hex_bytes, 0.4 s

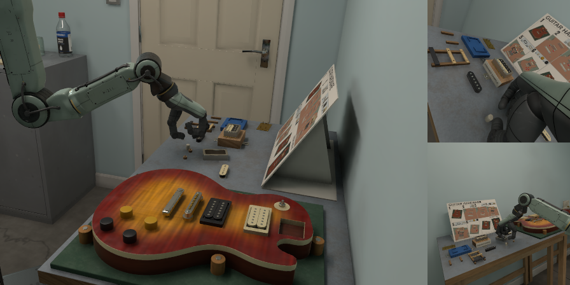R -55 461 1098, 0 100 0, 96 0 27, 10, tips 22 36 129, 24 76 130, 8 52 89, -14 48 80. Base. Camera 498, 2 39 92, 100 -5 0

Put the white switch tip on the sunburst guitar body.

825816953800800800EB7800800800800800800800800800800800800800800800
